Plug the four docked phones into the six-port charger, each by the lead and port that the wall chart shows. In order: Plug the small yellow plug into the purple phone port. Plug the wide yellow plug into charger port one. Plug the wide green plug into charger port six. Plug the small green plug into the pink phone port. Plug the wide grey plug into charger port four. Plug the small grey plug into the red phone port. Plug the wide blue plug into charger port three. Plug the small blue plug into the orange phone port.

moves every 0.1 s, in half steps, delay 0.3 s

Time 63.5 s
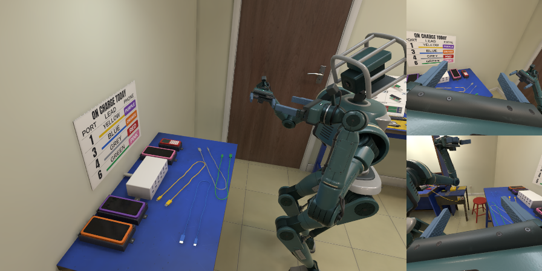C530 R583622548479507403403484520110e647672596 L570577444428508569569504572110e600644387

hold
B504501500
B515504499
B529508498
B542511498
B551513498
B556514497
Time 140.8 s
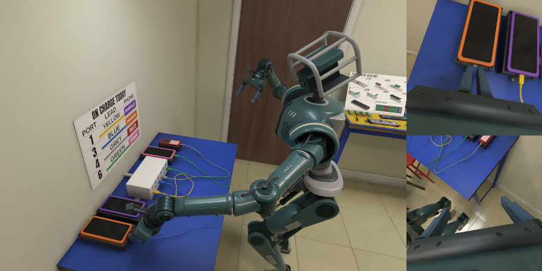C530 R563628572453582466442500581110e631635625 L441683388442580513524501597011e548630387

L485502505
L493500503
L500500502
L502500500
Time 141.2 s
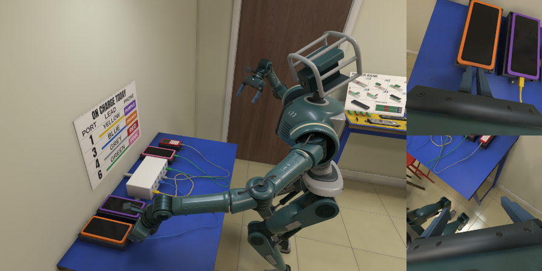C530 R563628572453582466442500581110e631635625 L440683389443581513524501597011e545630390

L506500501
L506500501
hold
hold
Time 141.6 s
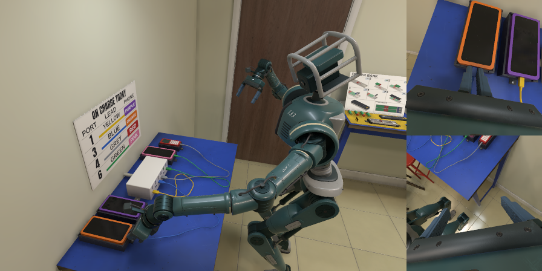C530 R563628572453582466442500581110e631635625 L440683389442580513524501597011e547630388

L500498500500500500500
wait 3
L502498500500500500510
L502498500500500500507
L500500498
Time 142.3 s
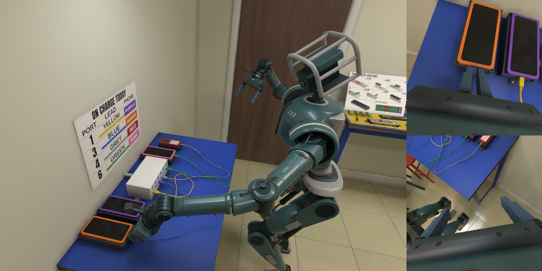C530 R563628572453582466442500581110e631635625 L440683389441580513524502597011e547630388

hold
L502498500
L511490498
L519474496500500498500
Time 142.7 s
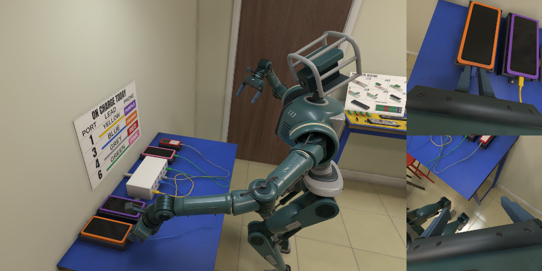C530 R563628572453582466442500581110e631635625 L440682389441580513523502597018e547630387

L528454494500502498500
L539440490500502498527
L556436488501500496500
L567434485501500496500
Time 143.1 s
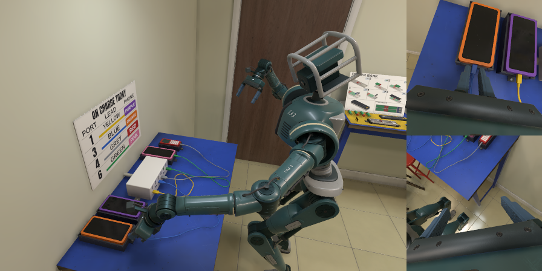C530 R563628572453582466442500581110e631635625 L442680388441580513523502597018e550629385

L576436482499500494500
L576442482499502494500
L571454485501502494500
L560464487501500494500
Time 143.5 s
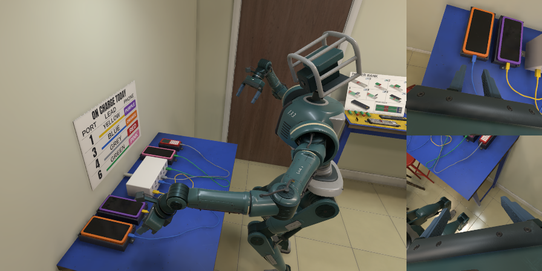C530 R563628572453582466442500581110e631635625 L454666385443581513524501597039e560623375

L541478491
L524488495
L508496500500502498500
L502500500
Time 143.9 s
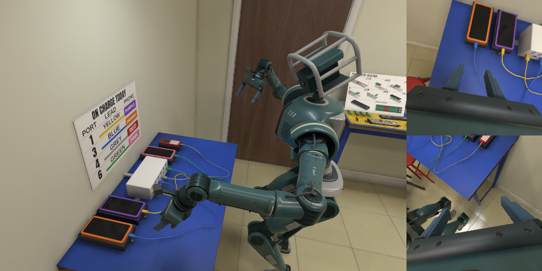C530 R563628572453582466442500581110e631635625 L469655382446583513524501597045e573619368

hold
hold
hold
hold
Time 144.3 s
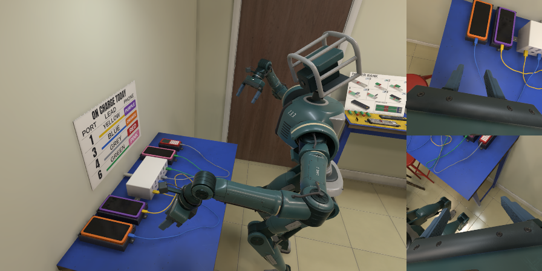C530 R563628572453582466442500581110e631635625 L472654381447584513525500597045e575618367

hold
hold
hold
hold
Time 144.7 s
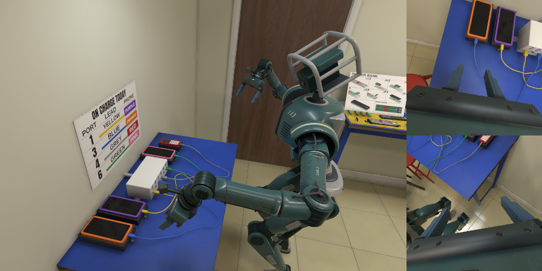C530 R563628572453582466442500581110e631635625 L472654381447584513525500597045e575618367

hold
hold
hold
hold
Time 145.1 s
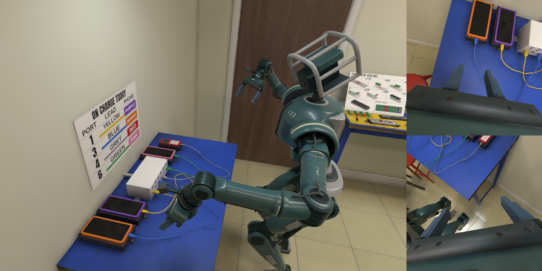C530 R563628572453582466442500581110e631635625 L472654381447584513525500597045e575618367

done
